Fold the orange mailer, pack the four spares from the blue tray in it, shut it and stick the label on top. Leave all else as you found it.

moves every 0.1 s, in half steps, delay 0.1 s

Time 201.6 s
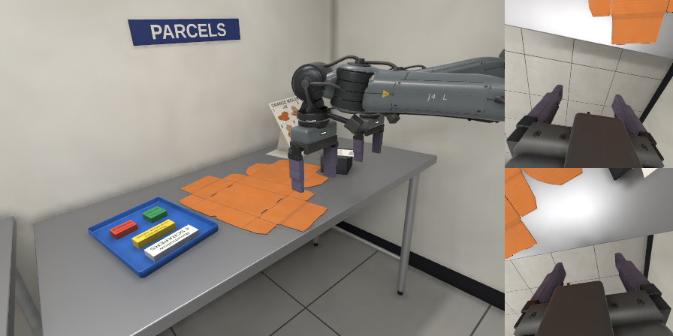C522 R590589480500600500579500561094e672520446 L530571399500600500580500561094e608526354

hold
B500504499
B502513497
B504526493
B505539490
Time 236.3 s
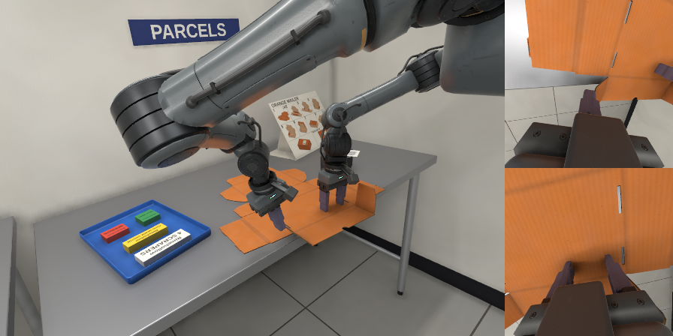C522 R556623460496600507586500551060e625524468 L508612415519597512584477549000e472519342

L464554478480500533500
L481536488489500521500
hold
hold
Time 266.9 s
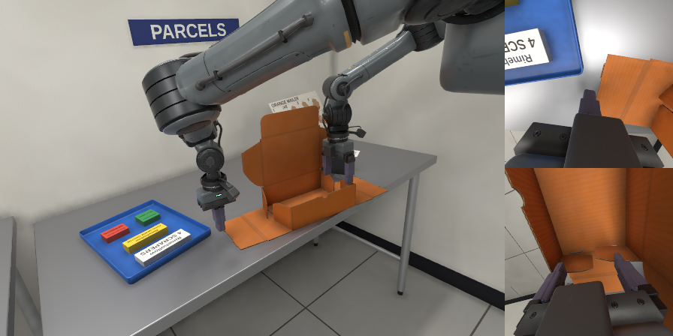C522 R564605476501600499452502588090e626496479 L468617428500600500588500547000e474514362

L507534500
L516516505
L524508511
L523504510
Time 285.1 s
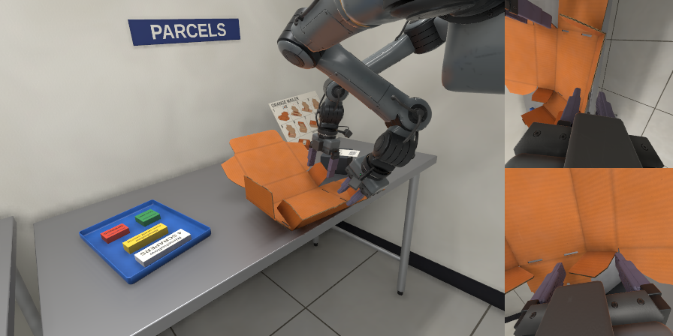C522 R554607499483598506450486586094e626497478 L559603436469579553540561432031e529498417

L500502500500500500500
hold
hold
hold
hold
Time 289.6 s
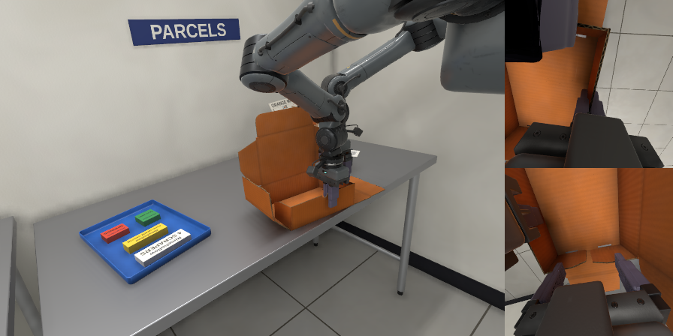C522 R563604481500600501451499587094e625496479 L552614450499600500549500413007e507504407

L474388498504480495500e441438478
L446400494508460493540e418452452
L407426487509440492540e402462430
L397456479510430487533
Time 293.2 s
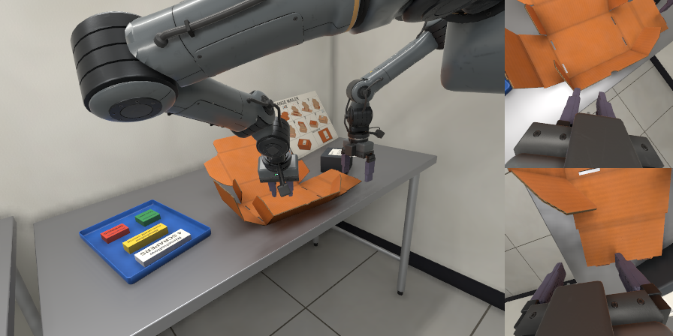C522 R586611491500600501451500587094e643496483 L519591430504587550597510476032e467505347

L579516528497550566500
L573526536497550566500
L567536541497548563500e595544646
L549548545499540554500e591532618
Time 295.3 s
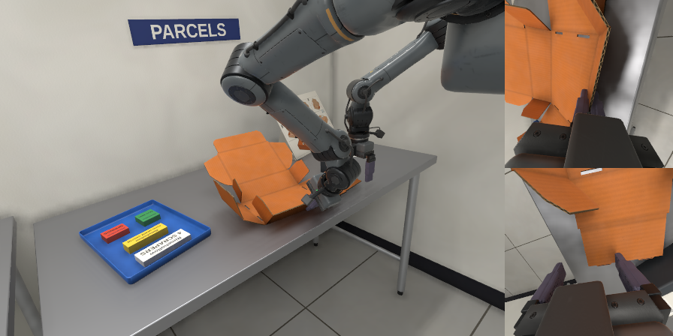C522 R586611491500600501451500587094e643496483 L536617455469574559535567434007e499511399

L533500480500498500500
L553500470
R500502500 L566500463500498500500
R489514494 L564500463e525550487
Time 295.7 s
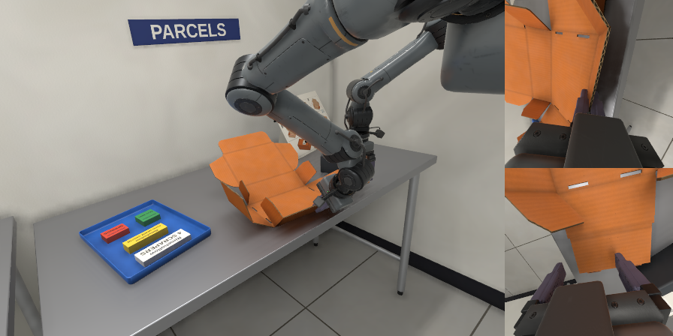C522 R585611491500600501451500587094e643496483 L546617449468574559536567435007e502519397

R478528486 L550500470500498500500e524544488
R453524476 L528500483e516526492
R429508468
R413496466 L500500500
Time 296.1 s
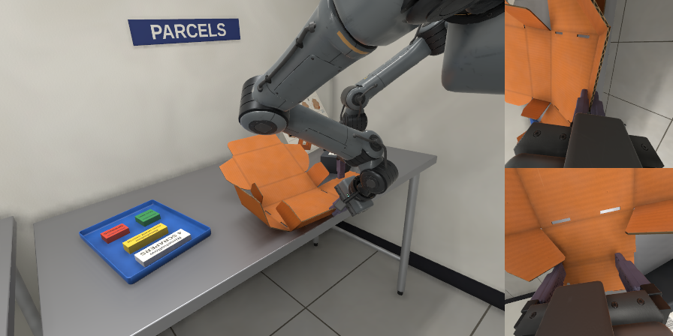C522 R576615486500600500451500587094e634500480 L554617445468575558537567435007e505525395

R414494467 L499500502
R424496467
R432496471
R456496482
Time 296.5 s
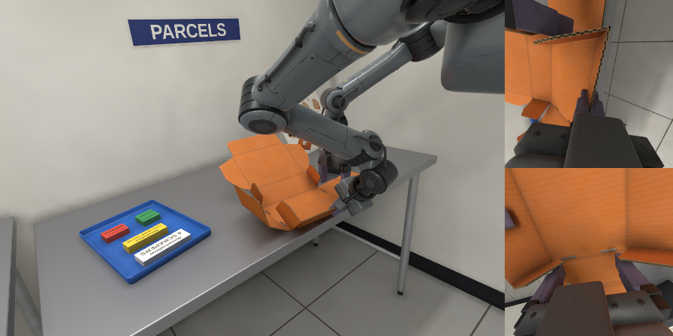C522 R560614480500600500451500587094e622502476 L553617445467574558537567435007e505525395

R488496496
R529496517e526486515
R557492534e552480527
R555486550504500505500e558478529
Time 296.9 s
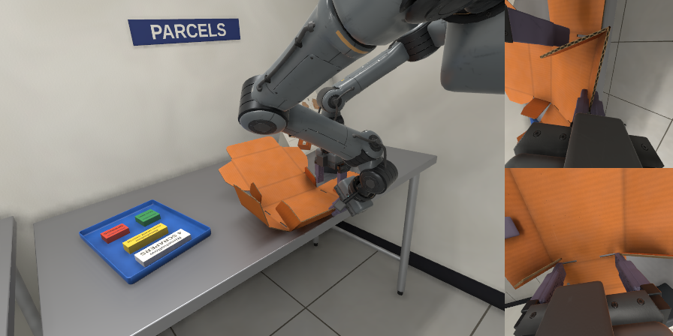C522 R563613482500600501451499587094e623501477 L553617445467574558537567435007e505525395

R532480557504500511500e555478524
R502478560505498514500
R480478563506498515500
R467480560506500515500
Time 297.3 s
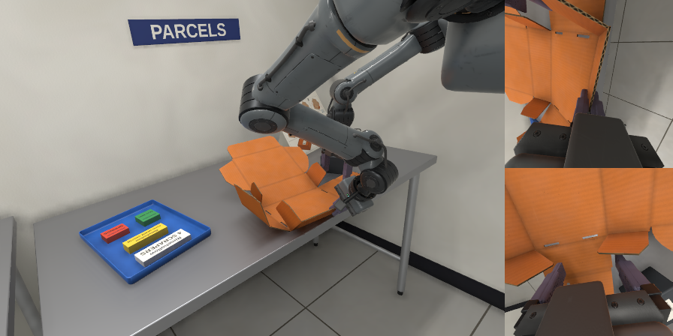C522 R566609493492600504451492587094e631498480 L554617445468574558537567435007e505525395

R465482556505500514500
R478490536504500508500
hold
hold
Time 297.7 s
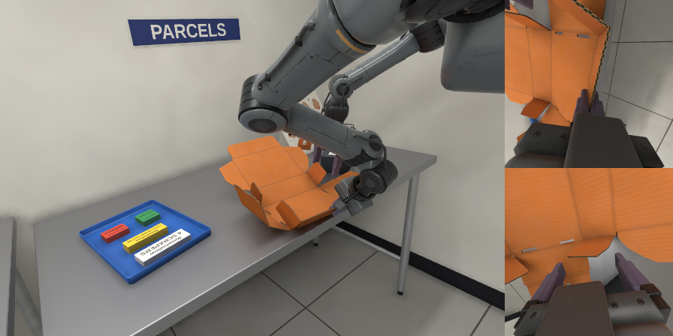C522 R560606503484598507452486586094e631497480 L553617445468574558537567435007e505525395

R501500498
hold
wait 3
L502500501
hold
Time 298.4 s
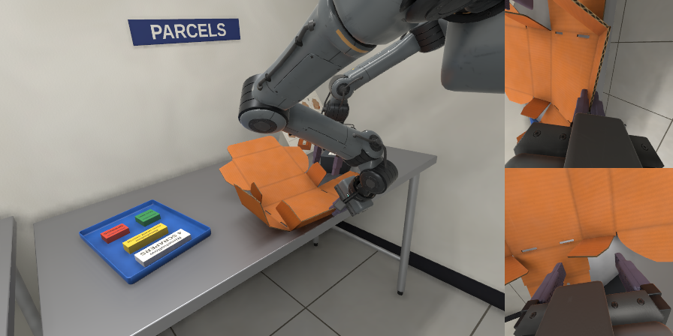C522 R560606503484598508452486586094e631497480 L554617445468574558537567435007e505525395

hold
hold
R533512477496500495500
R565526451494500488500
R571536436495500486500e528506506
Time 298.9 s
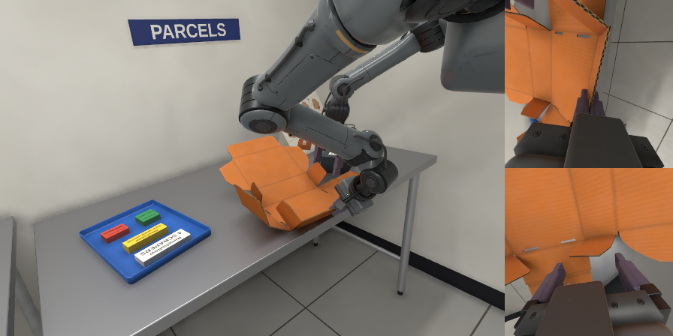C522 R565608499487599506452489587094e635498481 L553617445468574558537567435007e505525395

R552536429494500485500
R510530427494500485500
R468524430494500488500
R439512441496500492500
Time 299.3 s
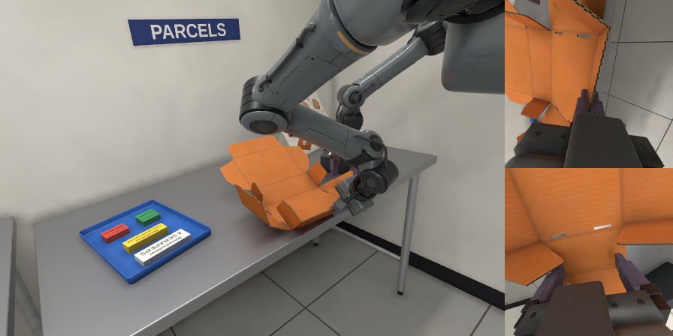C522 R572615484498600502451497587094e630501479 L554617445468574558537567435007e505525395

R434504455
R457498474 L500500500
R481496495
R476486522504500505500
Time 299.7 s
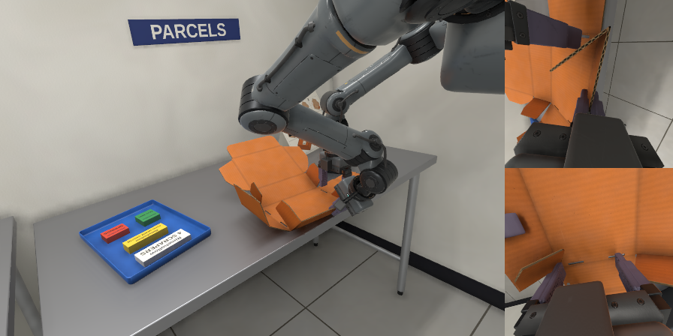C522 R561616476501600501451500587094e621504475 L553617445467574558537567435007e505525395

R456476542504500511500e488482499
R450472555505500514500e483480499
R456474564506500512500 L500500500
R462476566506500512500
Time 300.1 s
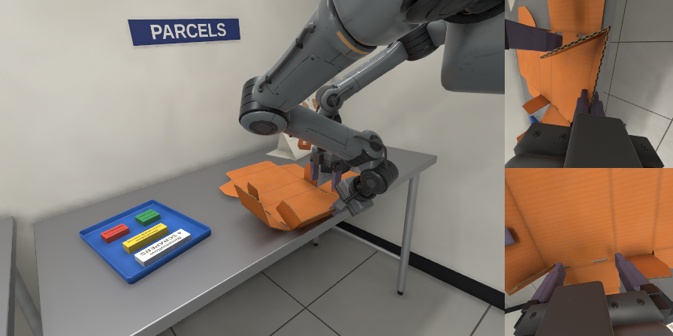C522 R552611485493600504451493587094e618500474 L553617445467574558537567435007e505525395

R470480565506500512500
R505488559506498512500
R538496549506498512500
R535500530504500508500
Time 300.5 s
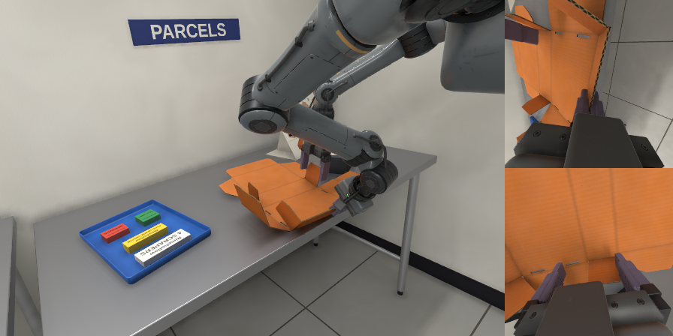C522 R548608498485599507451486586094e619499476 L553617445468574558537567435007e505525395

hold
R497500498
hold
R504494498
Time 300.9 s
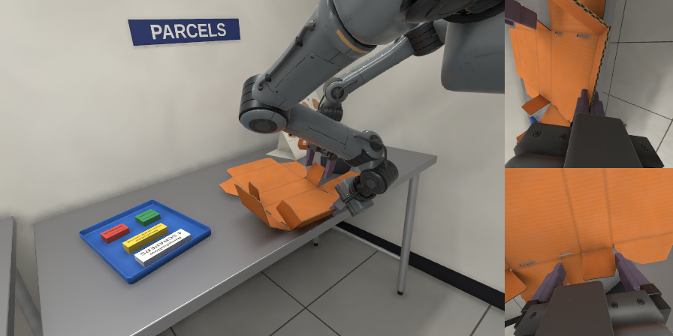C522 R552608501482598509451483586094e626499478 L553617445468574559537567435007e505525395

R507462488497500498500
R514434475494500495500
R547448471493500492500e541456519
R580480468490500490500
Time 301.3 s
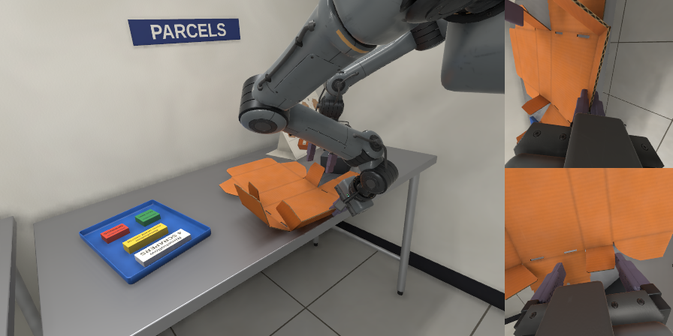C522 R555598498484598506451486586094e631492481 L553617445468574558537567435007e505524395

R596500467487502490500
R592512465489502491500
R573538460490500493500
R547560458492500494500
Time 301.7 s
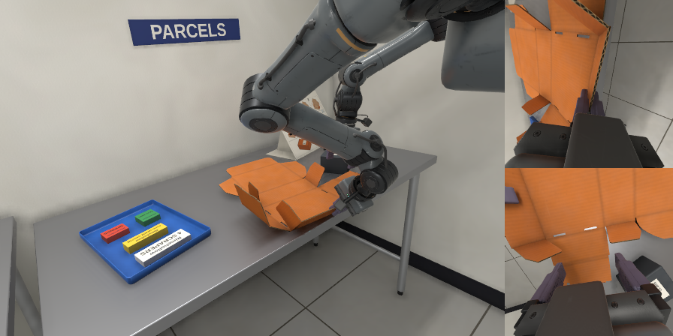C522 R573598491490599500451495587094e643491484 L554617445467574558537567435007e506524395

R502546461496500499500
R461518468496500505500e471512495
R445504473496500505500
R443504472495500506500
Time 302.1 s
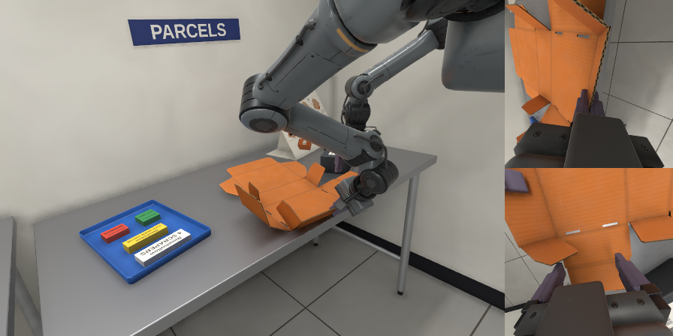C522 R573607482490599495451500587094e640496482 L554617445468574558537567435007e505525395

R447508464494500511500
R452510461492500514500
R463516459493500512500
R473522459496500509500
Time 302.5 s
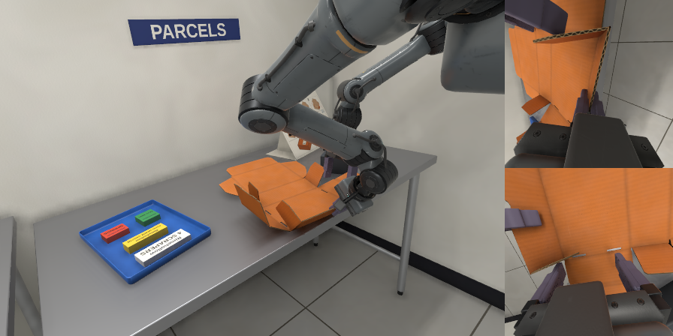C522 R563609475484598491451500587094e637500481 L554617445468574558537567435007e505525395

R486526459497500508500
R495526464498500506500
R501516478
R501502496
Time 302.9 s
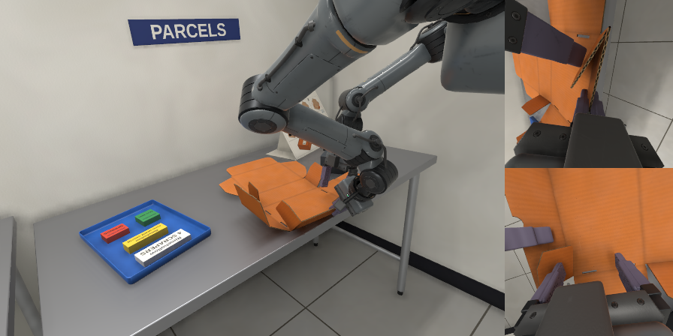C522 R560614466478597488451500587094e637506480 L554617445468574558537567435007e505525395

R503484522501500496500
R507470543503500492500e492468507
R518468552506500489500e494462508
R534474551508500486500
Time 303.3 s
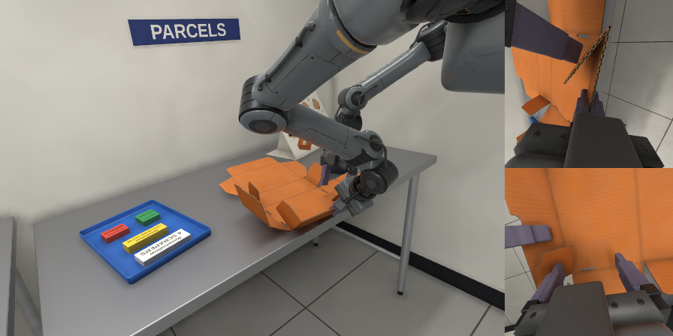C522 R561610472481598490451500587094e636500481 L554617445468574558537567435007e505525395

R549484545509500484500
R558492542509500484500
R554484551506500489500
R539474565
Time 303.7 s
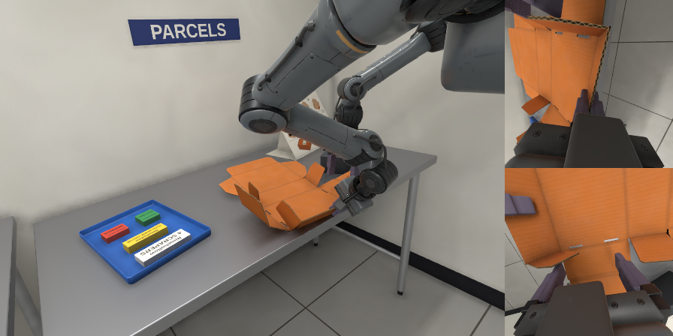C522 R570607481491600496451499587094e638497482 L554617445468574558537567435007e505525395

R509482574503500502500
R480500578505500506500e481496498
R462512576510500510500
R454516573513500513500
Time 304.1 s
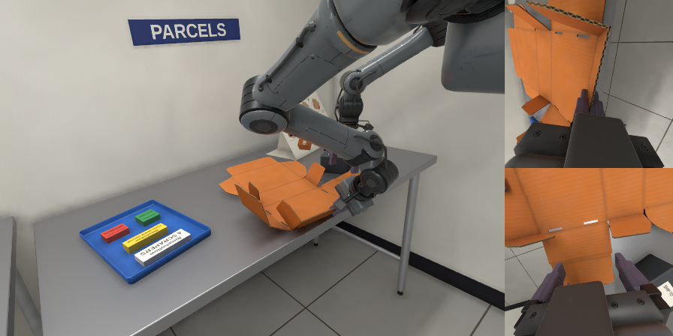C522 R572605499490599499451496587094e638494482 L554617445468574558537567435007e505525395

R449522567512500514500
R443526555513500515500
R435532519513500513500
R435534483511500511500
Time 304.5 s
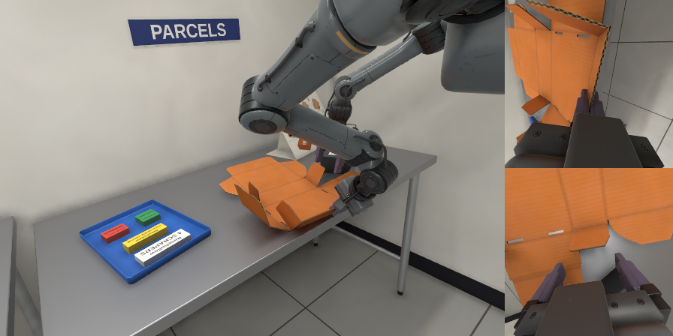C522 R561609512480598509452482586094e630501479 L554617445468574558537567435007e505525395

R458524476
R486508489
hold
hold
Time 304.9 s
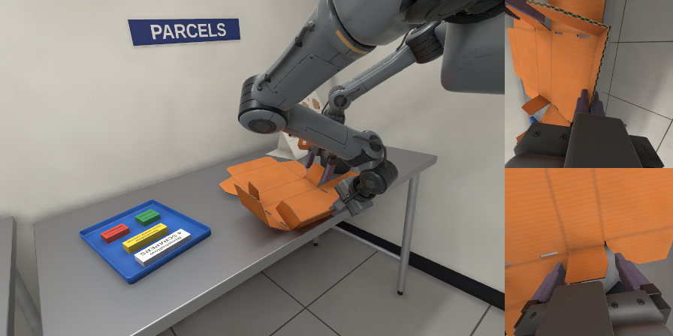C522 R553613509476596512453478585094e627504477 L554617445468574558537567435007e505525395

R502504481 L498498503482500491500
R503504467e509494504 L496494509465500480500
R505500471 L493494510457500477500
R506494482 L491494511457500477500e495490504
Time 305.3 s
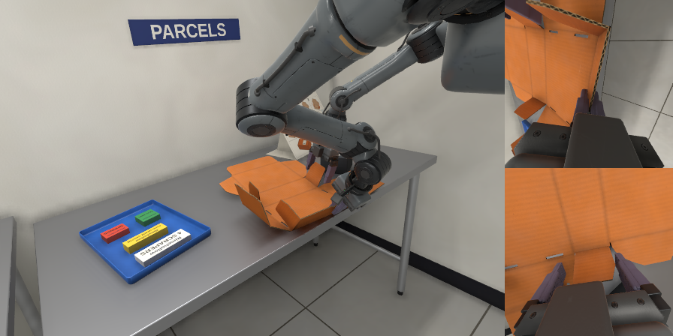C522 R554614505476596512453477585094e629503478 L553617446476586544542551425007e502526392

R514482478496500492500 L491496511459500478500e502484514
R519472469491500486500 L493496512460498480500e510484520
R519468462486500482500 L493498512459498478500
R523472460486500479500 L493498512463498479500
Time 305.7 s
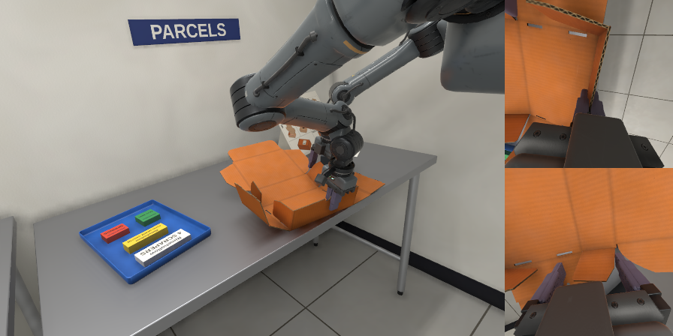C522 R556609500482598510452483586094e629498479 L552615448492599514548516413007e503522396

R520478455486500479500 L497500508477498487500
R516484449487500480500 L499500504
R516492447491500483500
R517502448495500486500
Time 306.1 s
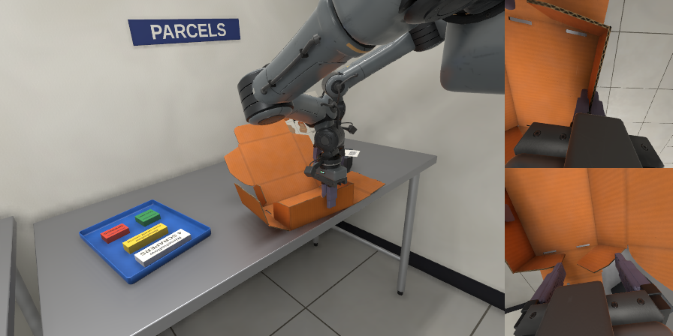C522 R560603490495600501451496587094e625496479 L551615450500600500548499412007e506522398

R516510449499500492500
R514516453e498504499
R507518468
R499514484
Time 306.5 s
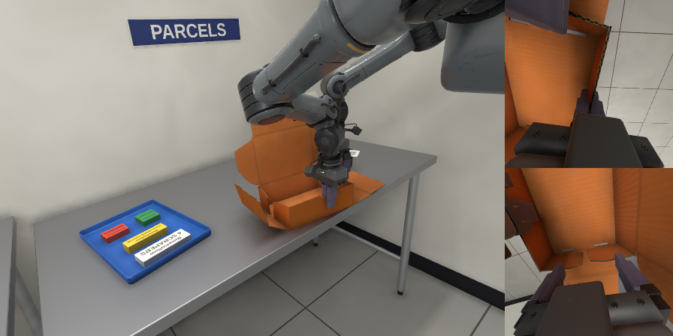C522 R563605481500600502451498587094e625496479 L551615450500600500548500412007e506521398

R495516486
R497520485
hold
hold
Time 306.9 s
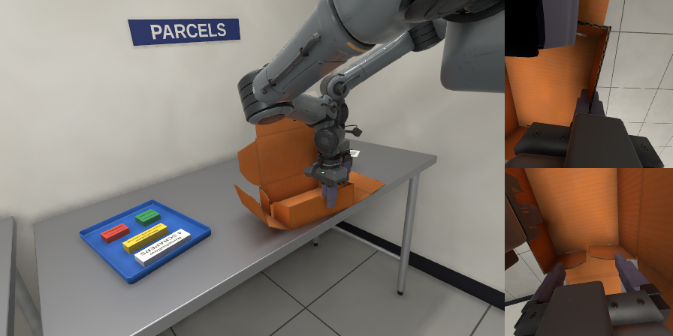C522 R562605480500600502451498587094e624496478 L551615450500600500548499412007e506521398

hold
R503520490496500499494
hold
R504518491
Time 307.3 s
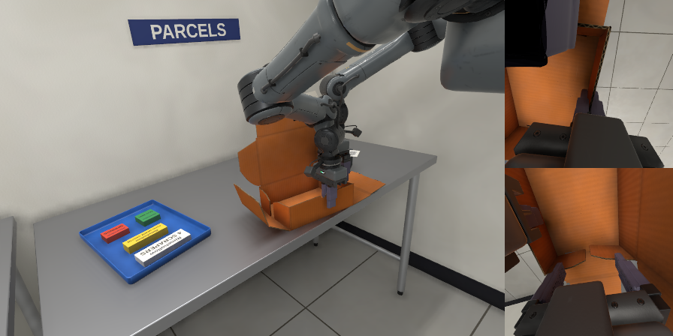C522 R561605480500600502451499587094e624496478 L551615450500600500548500412007e506521398

R504518491
L501498498502498501517
hold
hold
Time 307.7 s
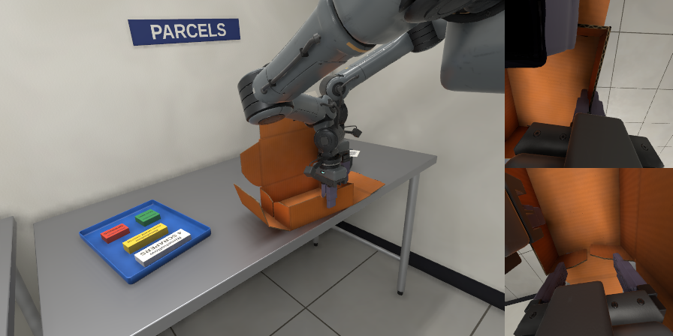C522 R562605480500600500451500587088e624496478 L551615450501600500548499412007e506522398

hold
hold
hold
hold
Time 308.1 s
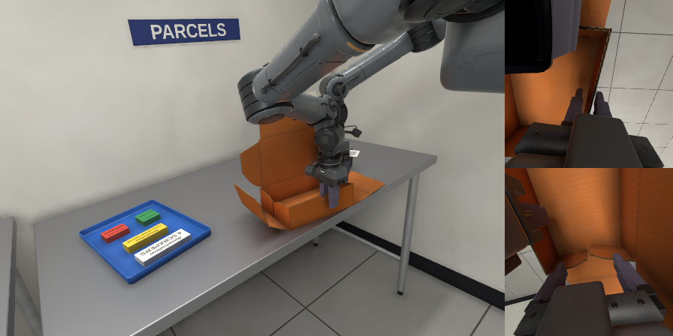C522 R562605480501600500451500587088e624496478 L551615450500600500549500413024e506521398

hold
hold
hold
L499502494
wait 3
L502448497e482450517
